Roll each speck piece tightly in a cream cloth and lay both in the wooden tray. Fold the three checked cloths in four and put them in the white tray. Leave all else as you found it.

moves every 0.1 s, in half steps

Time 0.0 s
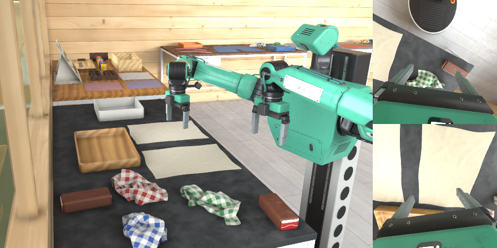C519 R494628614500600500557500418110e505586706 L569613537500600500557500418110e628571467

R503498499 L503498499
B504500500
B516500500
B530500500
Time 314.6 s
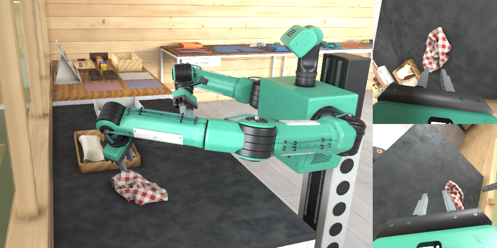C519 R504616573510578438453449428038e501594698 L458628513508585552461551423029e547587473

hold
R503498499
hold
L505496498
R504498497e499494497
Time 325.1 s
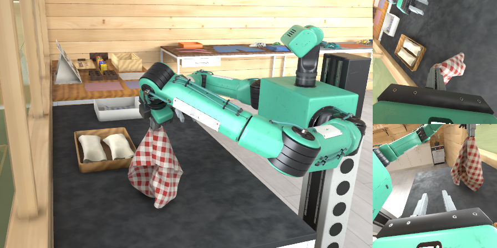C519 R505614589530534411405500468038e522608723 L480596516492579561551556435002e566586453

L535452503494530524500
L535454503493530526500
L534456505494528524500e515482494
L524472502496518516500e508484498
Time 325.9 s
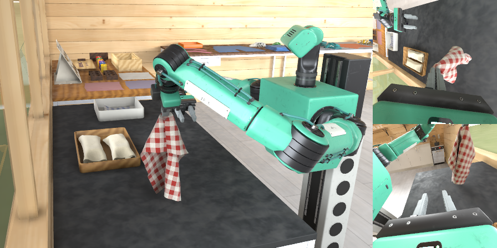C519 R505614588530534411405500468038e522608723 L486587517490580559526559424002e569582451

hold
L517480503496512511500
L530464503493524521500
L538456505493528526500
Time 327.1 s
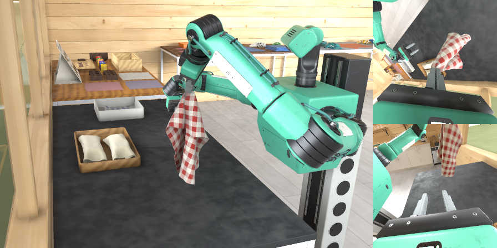C519 R505614588530534411405500468038e522608723 L504569519485582555458545421002e576578448

L534474505494530524500
L535474503495532525500
L535474503495532525500
L535476503496530523500
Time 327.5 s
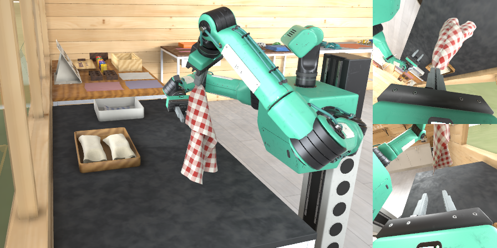C519 R505614588530534411405500468038e522608723 L511564520483581556434533432002e577578447

L534478505496530523500
L532478504495530525500
L532478504495530525500
L534480505498530524500e508504493
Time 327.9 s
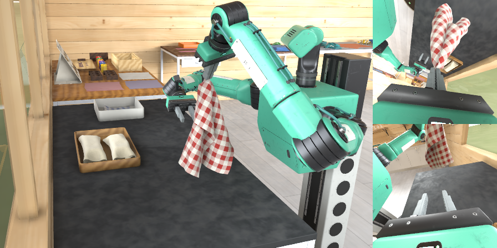C519 R505614588530534411405500468038e522608723 L517559521481580557417518448002e578579446

L534482505498530524500
L531484501498528524500
L527488501497526521500
L521490503498520515500
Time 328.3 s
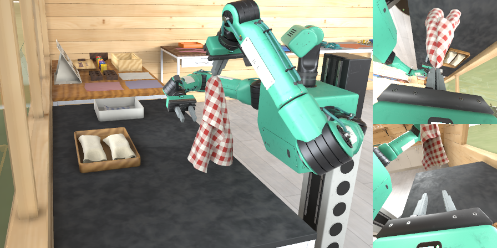C519 R505614588530534411405500468038e522608723 L523556522480577560406503465002e580580444

L514494503500512509500
L508496502500506504500
hold
hold
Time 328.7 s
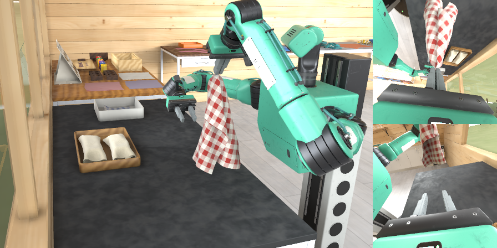C519 R505614588530534411405500468038e522608723 L524556522480577561405500468002e580581444

hold
hold
hold
hold
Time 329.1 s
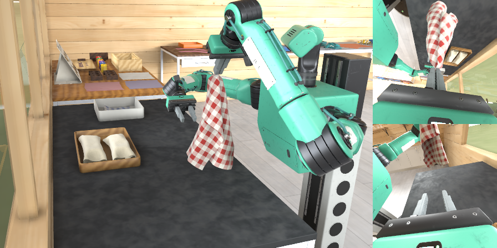C519 R505614588530534411405500468038e522608723 L524556522480577561405500468002e580581444

hold
hold
hold
hold
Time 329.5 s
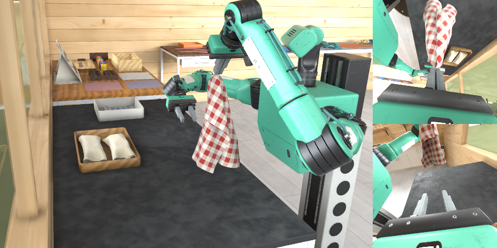C519 R505614588530534411405500468038e522608723 L524556522480577561405500468002e580581444

hold
hold
hold
hold
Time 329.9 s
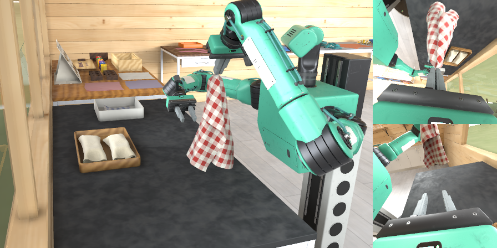C519 R505614588530534411405500468038e522608723 L524556522480577561405500468002e580581444

hold
hold
hold
hold
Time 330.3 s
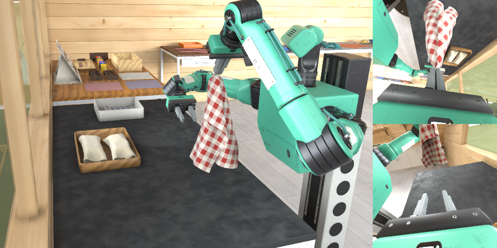C519 R505614588530534411405500468038e522608723 L524556522480577561405500468002e580581444

hold
hold
hold
hold
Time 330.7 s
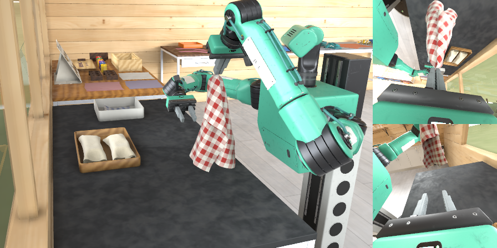C519 R505614588530534411405500468038e522608723 L524556522480577561405500468002e580581444

hold
hold
hold
hold
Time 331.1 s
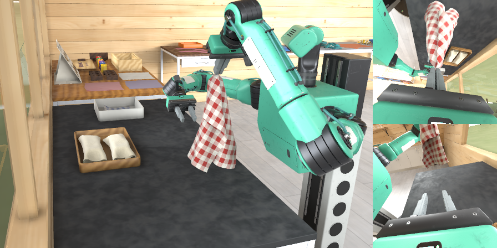C519 R505614588530534411405500468038e522608723 L524556522480577561405500468002e580581444

hold
hold
hold
hold
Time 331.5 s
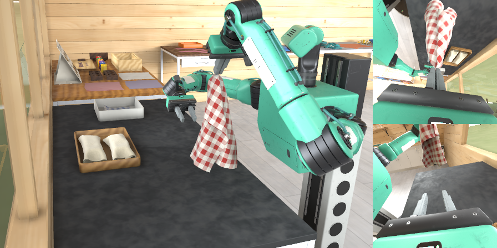C519 R505614588530534411405500468038e522608723 L524556522480577561405500468002e580581444

hold
hold
hold
hold
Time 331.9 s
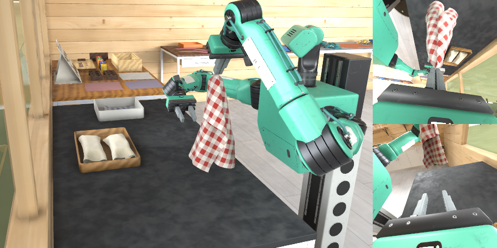C519 R505614588530534411405500468038e522608723 L524556522480577561405500468002e580581444

hold
hold
hold
hold
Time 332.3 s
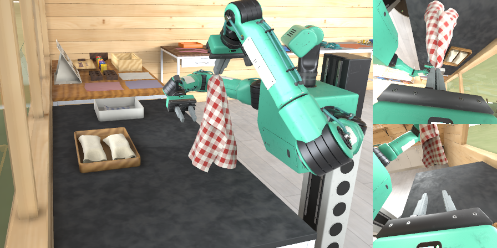C519 R505614588530534411405500468038e522608723 L524556522480577561405500468002e580581444

hold
hold
hold
hold
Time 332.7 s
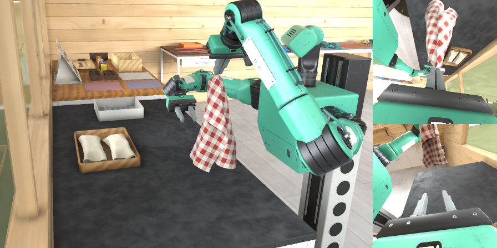C519 R505614588530534411405500468038e522608723 L524556522480577561405500468002e580581444

hold
hold
hold
hold
hold
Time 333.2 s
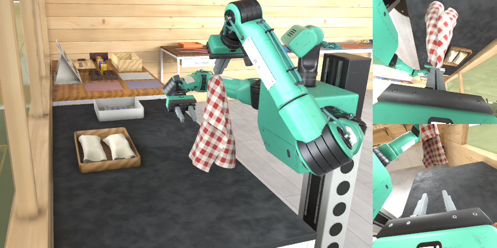C519 R505614588530534411405500468038e522608723 L524556522480577561405500468002e580581444

hold
hold
hold
hold
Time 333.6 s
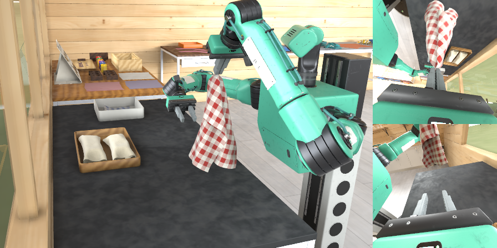C519 R505614588530534411405500468038e522608723 L524556522480577561405500468002e580581444

hold
hold
hold
R507490492500502500500
R510480483498504499500
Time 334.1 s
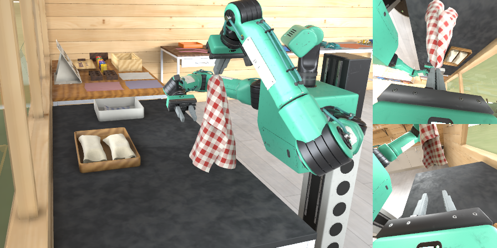C519 R506613587529534411405500469038e522608723 L524556522480577561405500468002e580581444

R516464468496508500500
R522452453494512499500
R527442439492514498500
R529438431490516497500
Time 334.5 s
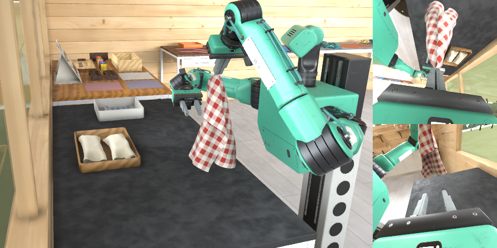C519 R510603577522529407403500477038e517605719 L524556522480577561405500468002e580581444

R527440426489518499500e457450453
R527444426491518500500e459432450
R525450427494516499500e465408444
R522456428496516500500e474388440
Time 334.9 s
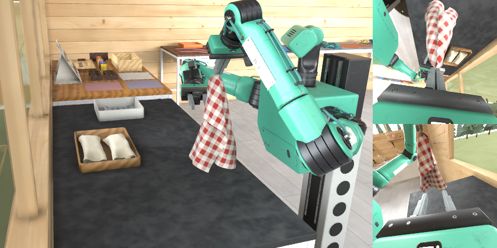C519 R515593561511524404401500489038e509591708 L524556522480577561405500468002e580581444

R517464436496514500500 L503498499
R515474449496512500500e493410450
R511480456496510500500e481464453
R510480457496510500497
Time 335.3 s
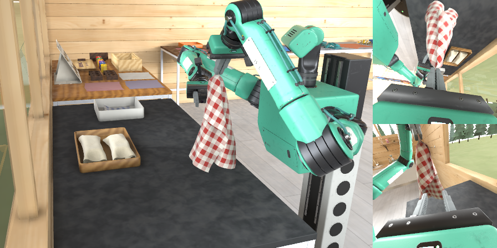C519 R517587550503521402400500497038e506573698 L524556522480577561405500468002e580581444

R509478448496512500497
R507474438494514499500e447542418
R508476445494512499500
R506484464496508500500
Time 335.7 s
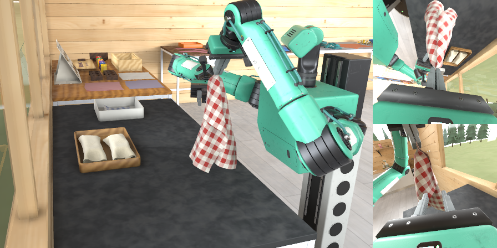C519 R519583539495518402400501505035e496580683 L524556522480577561405500468002e580581444

R506492485
L503498504499500502500
hold
R501498503499500502500
